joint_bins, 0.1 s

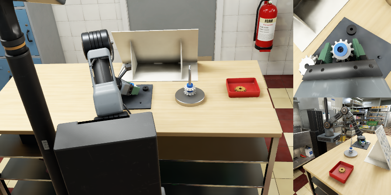R joints -6 47 103 -95 46 -36, 599 -79 875, 47 -67 -57, -82 -57 0, 55. Torso joints 509. Base. Camera -736 -67 1747, 82 -5 -57, -11 -99 -8

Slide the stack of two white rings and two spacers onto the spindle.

129 121 130 132 127 121 124 128 128 128 128
